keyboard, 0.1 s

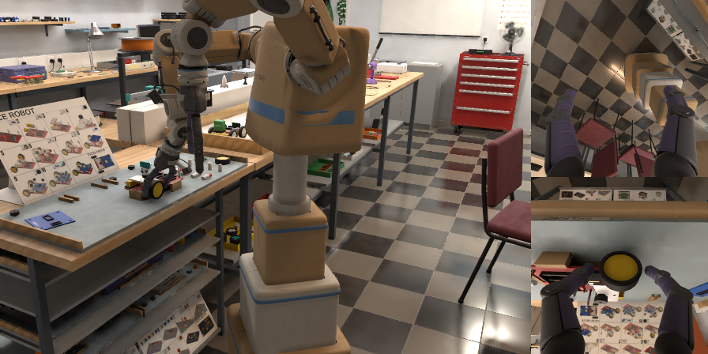R -333 536 1477, -39 89 22, -48 0 -87, 75, tips 0 -46 146, 0 46 146. L -140 289 994, 0 100 0, -24 0 97, 126, tips 0 75 146, 0 -74 147. Base. Camera 588, 0 32 95, 100 -2 0

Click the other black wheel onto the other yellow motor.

R> d1 r1 x1
